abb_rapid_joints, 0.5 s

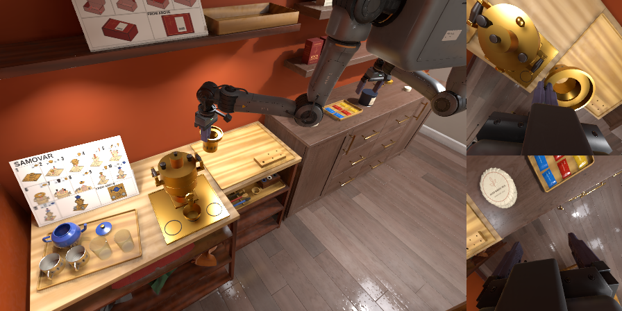R joints -15 6 -5 120 25 -97 -14, 367 -270 1149, 16 -1 -99, -7 -100 0, 94. L joints 2 3 65 95 -6 -93 -15, 233 637 1104, 5 9 -99, 69 -72 -3, 5. Torso joints 783. Base. Camera -565 763 1732, 71 -22 -67, -28 -96 3
T_ROB_R: MoveAbsJ [-14.9,5.7,-4.8,120.3,25.0,-96.6,-14.4], vmax, fine, tool0;
T_ROB_R: g_MoveTo 94.0;
T_ROB_L: MoveAbsJ [2.0,3.1,65.2,94.9,-6.2,-92.6,-15.5], vmax, fine, tool0;
T_ROB_L: g_MoveTo 5.0;
Set_torso [782.9];
Set_base [0.0,0.0,0.0];

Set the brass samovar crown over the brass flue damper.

T_ROB_L: MoveAbsJ [6.0,13.1,72.8,95.6,-8.5,-98.8,-22.2], vmax, fine, tool0;
T_ROB_L: g_MoveTo 0.0;
Set_base [0.0,-0.1,0.0];
